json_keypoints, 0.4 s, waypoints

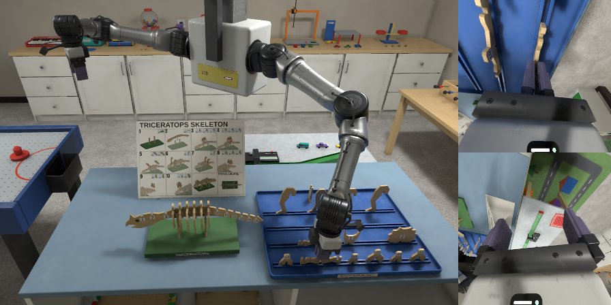R 463 -388 420, 0 0 -100, -40 -91 0, 94. L 446 643 58, -1 0 -100, 80 60 -1, 5. Base. Camera 1126 765 813, -70 -47 -53, -56 83 0
{"right": {"points": [462.5, -388.7, 540.0, 485.9, -336.4, 420.2, 439.7, -440.6, 419.9]}, "left": {"points": [446.3, 643.0, 177.9, 455.6, 650.0, 57.8, 435.4, 635.1, 58.0]}, "base": [0.0, 0.0, 0.000]}

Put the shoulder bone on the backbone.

{"right": {"points": [463.6, -387.9, 539.8, 486.0, -335.6, 419.8, 440.3, -440.0, 419.9]}, "left": {"points": [455.4, 621.4, 247.8, 462.5, 627.0, 127.8, 446.4, 615.1, 127.9]}, "base": [0.0, -0.1, 0.000]}
